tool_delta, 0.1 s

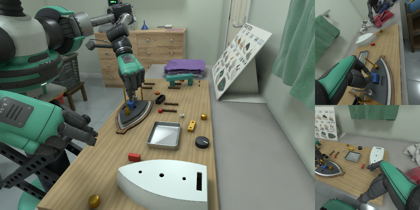R -193 210 292, -4 80 59, 96 20 -19, 96, tips 15 -9 124, 23 102 126, 7 103 125, -10 40 66, -21 39 60. L -106 267 570, 4 100 -6, -42 7 90, 0, tips 15 -39 124, 16 -55 125, 7 -45 64, -10 -43 57, -22 -41 52. Base. Camera 364, -2 48 88, 100 4 0

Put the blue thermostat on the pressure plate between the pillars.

R500500500t500500500i500502500m500500500r500500500l500500500 L498500507500502503501t500494498i501506498m500500500r499500499l501499500 B500500500
